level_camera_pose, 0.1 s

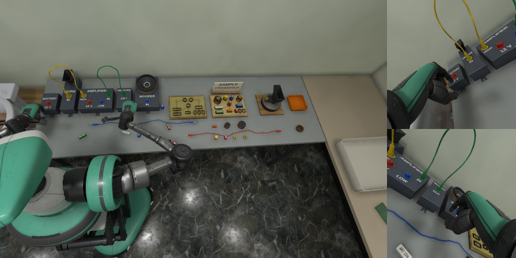R -263 1067 598, 0 97 26, -9 -26 96, 13, tips 15 27 124, 15 67 125, 7 43 74, -10 40 66, -21 39 59. L -722 1065 550, -6 96 26, 13 27 -95, 13, tips 15 -27 124, 15 -67 126, 6 -44 74, -10 -40 66, -21 -39 60. Base. Camera 2003, 9 90 42, 99 -10 0
R434767399500597526491474596013t500500500i500500500m500500500r500500500l500500500 L319766387494596526513527405013t500500500i500500500m500500500r500500500l500500500 B500500500

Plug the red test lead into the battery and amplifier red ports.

R439767399506596528490473596013m500500499l500500499 L319766387489596526511528405013i500501500
